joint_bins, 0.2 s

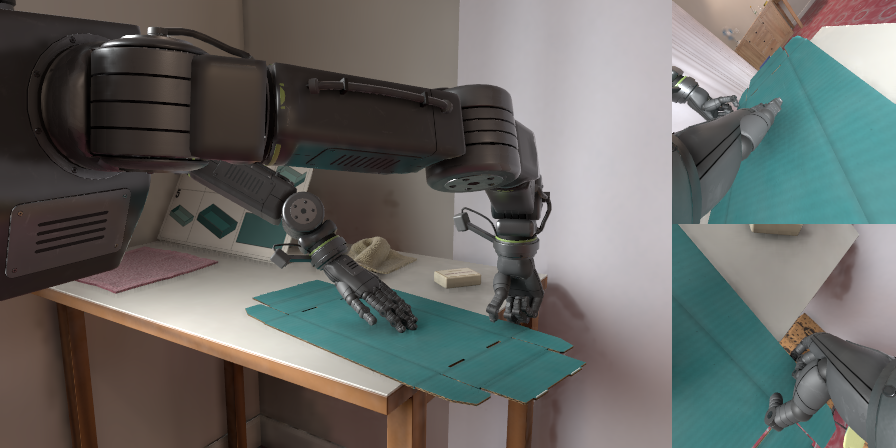R joints 84 38 -109 50 99 -66 18, 591 -335 741, -54 6 -84, 83 -9 -55, 29, tips 13 11 90, 13 67 91, 5 37 62, -8 34 56, -18 33 50. L joints 85 0 -119 67 126 -26 -49, 509 -139 727, 9 -4 -100, 2 100 -4, 26, tips 46 -87 62, 22 -121 81, 4 -130 85, -15 -122 82, -33 -103 72. Torso joints 619. Base. Camera -264 -597 1082, 82 53 -20, 54 -84 -1

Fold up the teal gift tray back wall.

128 128 128 128 128 127 128 91 128 128 128 128 128 128 128 128 128 128 128 128 128 128 128 128 128 128 128 128 128 128 32 128 128 128 128 128 128 128 128 128 128 128 128 128 128 128 128 128 128 128
